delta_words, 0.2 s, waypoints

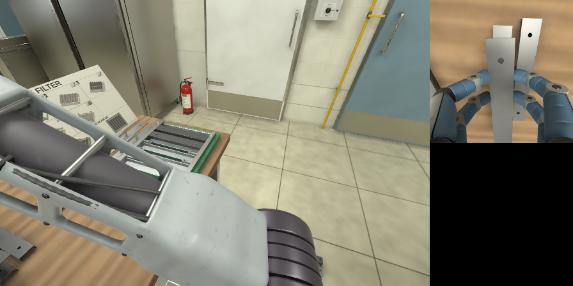R -626 451 220, -1 100 -1, 29 1 96, 30, tips 19 -23 146, 18 24 146, -18 24 146, -18 -23 146. Base. Camera 535, 0 62 79, 100 0 0

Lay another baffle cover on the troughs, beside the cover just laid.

R right 45 up 1 away 48 cw 1 close 15t500514495i500478492m500478492r500522492 B500500500
